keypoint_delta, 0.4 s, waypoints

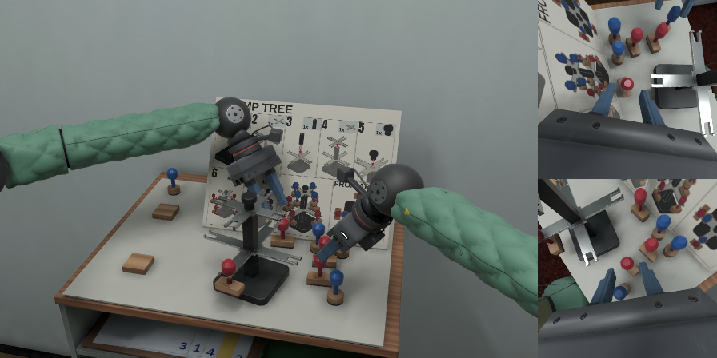R 111 625 876, -44 82 37, 64 0 76, 43. L 4 625 1038, 44 82 -37, -65 0 -76, 43. Camera 726, -1 48 88, 100 1 0

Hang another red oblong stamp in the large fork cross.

R483529512 L500500500500500500500500500
